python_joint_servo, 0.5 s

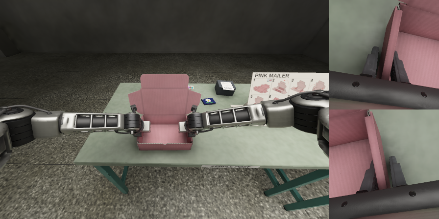R joints 79 30 -115 98 -137 60 -91, 497 -124 22, 48 -4 -88, 1 -100 5, 21. L joints 70 33 -102 99 -143 64 -96, 498 122 28, 50 0 -87, 0 -100 0, 22. Torso joints 449. Base. Head 0 43. Camera 119 0 528, 73 0 -68, 0 -100 0
right.servo_j([1.382, 0.517, -2.003, 1.702, -2.396, 1.047, -1.596])
right.gripper.move(0.021)
left.servo_j([1.224, 0.584, -1.786, 1.730, -2.490, 1.118, -1.682])
left.gripper.move(0.022)
torso.move(0.449)
base.move(0.000, 0.000, 0.000)
head.move(0.000, 0.751)

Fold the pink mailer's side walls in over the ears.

right.servo_j([1.411, 0.560, -1.980, 1.771, -2.410, 1.054, -1.567])
left.servo_j([1.253, 0.599, -1.773, 1.778, -2.469, 1.152, -1.682])
base.move(0.000, 0.000, 0.001)
head.move(0.001, 0.749)
